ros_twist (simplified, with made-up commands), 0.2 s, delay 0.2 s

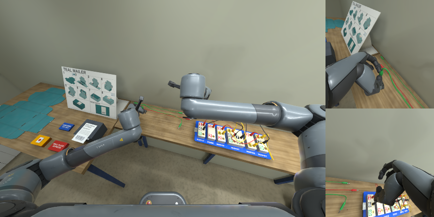R 515 -167 243, 13 -8 -99, 72 -68 15, 10, tips 17 28 108, 26 65 109, 6 44 75, -13 40 67. L 561 118 133, 52 -49 -70, -56 -81 16, 0, tips 17 -36 108, 25 -57 109, 6 -45 63, -14 -43 56. Base. Head 0 48. Camera 129 -1 622, 67 0 -74, 0 -100 0

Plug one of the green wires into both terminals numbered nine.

right_twist: {linear: {x: -0.008, y: 0.074, z: -0.036}, angular: {x: -0.76, y: 0.50, z: 0.41}}
right_gripper: {position: 0.010}
right_thumb: {thumb_x: 0.000, thumb_y: 0.000, thumb_z: 0.000}
right_index: {index_x: 0.000, index_y: 0.000, index_z: 0.000}
right_middle: {middle_x: 0.000, middle_y: 0.000, middle_z: 0.000}
right_ring: {ring_x: 0.000, ring_y: 0.000, ring_z: 0.000}
left_twist: {linear: {x: 0.021, y: 0.121, z: -0.076}, angular: {x: 0.00, y: -0.02, z: 0.04}}
left_gripper: {position: 0.000}
left_thumb: {thumb_x: 0.000, thumb_y: 0.000, thumb_z: 0.000}
left_index: {index_x: 0.000, index_y: 0.000, index_z: 0.000}
left_middle: {middle_x: 0.000, middle_y: 0.000, middle_z: 0.000}
left_ring: {ring_x: 0.000, ring_y: 0.000, ring_z: 0.000}
cmd_vel: {linear: {x: 0.000, y: 0.000}, angular: {z: 0.00}}
head: {pan: 0.00, tilt: 0.00}
